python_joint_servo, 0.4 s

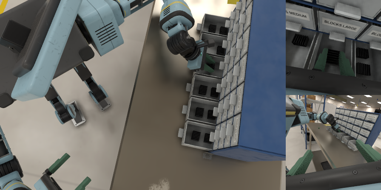R joints 80 17 -13 95 -65 88 -66, 498 -73 196, -25 97 -7, 88 26 41, 110. L joints -32 77 70 132 43 -84 -106, 426 565 58, 53 52 -67, 70 -71 0, 29. Torso joints 344. Camera 599 105 1012, -22 16 -96, 54 84 1
right.servo_j([1.404, 0.295, -0.235, 1.664, -1.142, 1.537, -1.144])
right.gripper.move(0.110)
left.servo_j([-0.567, 1.345, 1.219, 2.304, 0.753, -1.466, -1.848])
left.gripper.move(0.029)
torso.move(0.344)

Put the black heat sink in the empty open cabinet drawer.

left.servo_j([-0.595, 1.342, 1.152, 2.298, 0.688, -1.412, -1.798])
left.gripper.move(0.019)
